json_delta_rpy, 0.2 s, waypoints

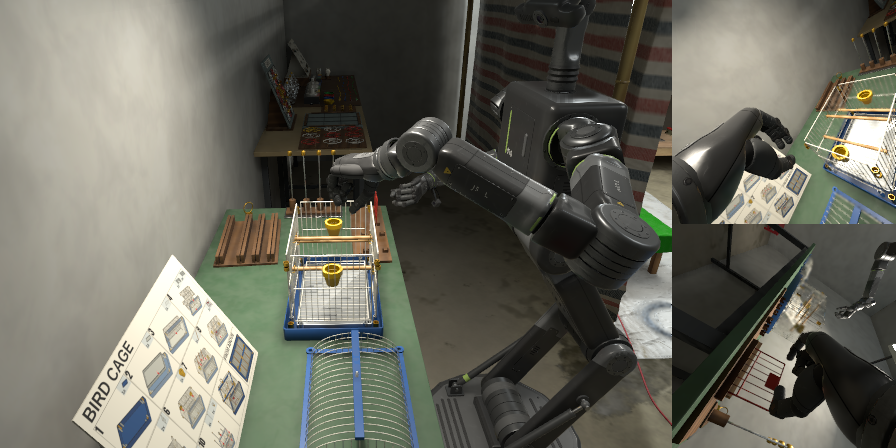R 320 -407 83, 99 -1 -15, 1 100 0, 27, tips 16 18 106, 17 76 107, 6 43 74, -10 40 66, -22 39 59. L 490 285 378, 27 -22 -94, -72 61 -35, 15, tips 15 -32 124, 24 -62 125, 6 -62 125, -10 -40 66, -21 -40 59. Base. Camera 517 1133 752, 0 -90 -44, -100 2 -2

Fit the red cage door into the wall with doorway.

{"right": {"position": {"x": 38.9, "y": -0.5, "z": -0.4}, "rotation": {"roll": 0.0, "pitch": 0.2, "yaw": 0.0}, "thumb": {"thumb_x": -0.1, "thumb_y": -0.2, "thumb_z": 0.0}, "index": {"index_x": 0.0, "index_y": 0.1, "index_z": 0.1}, "middle": {"middle_x": 0.0, "middle_y": 0.0, "middle_z": -0.3}, "ring": {"ring_x": 0.0, "ring_y": 0.0, "ring_z": 0.1}, "little": {"little_x": 0.2, "little_y": 0.0, "little_z": 0.0}}, "left": {"position": {"x": 1.4, "y": -0.5, "z": -0.4}, "rotation": {"roll": 0.0, "pitch": 0.1, "yaw": 0.0}, "thumb": {"thumb_x": 0.0, "thumb_y": 0.5, "thumb_z": -0.3}, "index": {"index_x": 0.0, "index_y": 0.1, "index_z": 0.0}, "middle": {"middle_x": 0.0, "middle_y": -0.1, "middle_z": 0.0}, "ring": {"ring_x": -0.1, "ring_y": -0.2, "ring_z": -0.4}, "little": {"little_x": 0.3, "little_y": 0.0, "little_z": 0.0}}, "base": {"forward": -0.1, "left": 0.0, "turn_left": 0.0}}
